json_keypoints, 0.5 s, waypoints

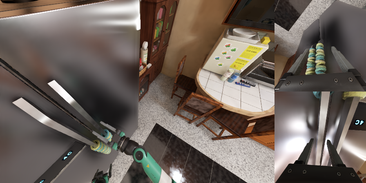R 484 119 1335, 72 69 7, -69 72 0, 46. L 330 200 985, 48 0 -88, 0 100 0, 80. Base. Camera 272 -25 1835, 59 -20 -78, -32 -95 0
{"right": {"points": [397.3, 35.7, 1326.3, 506.5, 94.9, 1334.6, 460.7, 142.5, 1334.5]}, "left": {"points": [271.9, 199.5, 1089.9, 329.5, 249.6, 984.7, 329.6, 149.6, 984.6]}, "base": [0.0, 0.0, 0.000]}

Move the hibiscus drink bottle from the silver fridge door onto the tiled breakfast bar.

{"right": {"points": [419.8, 55.2, 1328.6, 529.6, 113.4, 1336.1, 484.3, 161.4, 1336.6]}, "left": {"points": [272.0, 199.6, 1089.9, 329.5, 249.6, 984.6, 329.5, 149.6, 984.6]}, "base": [0.2, -0.2, 0.000]}
